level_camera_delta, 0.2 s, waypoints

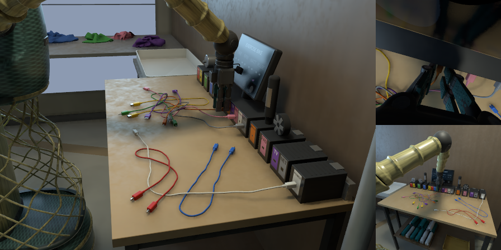R 134 470 1167, -1 100 0, 23 0 -97, 21. Base. Camera 523, 1 43 90, 100 -2 0

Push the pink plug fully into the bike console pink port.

R498480498 B500500500
